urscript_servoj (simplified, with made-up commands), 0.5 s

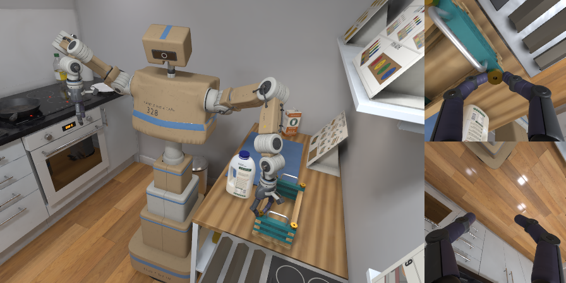R joints 151 45 -117 124 -84 42 123, 294 -312 331, 1 0 -100, 80 61 0, 62, tips 0 -40 146, 0 39 147. L joints -39 133 -7 94 -33 28 -96, 339 551 129, 0 0 -100, 77 -64 -1, 19, tips 0 18 145, 0 -18 146. Torso joints 536. Base. Camera 1076 544 837, -83 -24 -50, -32 94 7
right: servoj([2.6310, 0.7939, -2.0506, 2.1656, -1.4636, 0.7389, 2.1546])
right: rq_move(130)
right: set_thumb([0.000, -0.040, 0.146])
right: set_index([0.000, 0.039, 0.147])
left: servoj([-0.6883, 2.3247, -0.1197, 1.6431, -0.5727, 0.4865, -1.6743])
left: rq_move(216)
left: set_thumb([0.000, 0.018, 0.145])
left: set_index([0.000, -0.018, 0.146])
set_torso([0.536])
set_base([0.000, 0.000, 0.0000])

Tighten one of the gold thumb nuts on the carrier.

left: servoj([-0.6882, 2.3629, -0.1733, 1.6503, -0.4969, 0.5027, -1.9563])
left: rq_move(246)
left: set_thumb([0.000, 0.006, 0.141])
left: set_index([0.000, -0.001, 0.140])
set_base([0.000, 0.000, -0.0002])
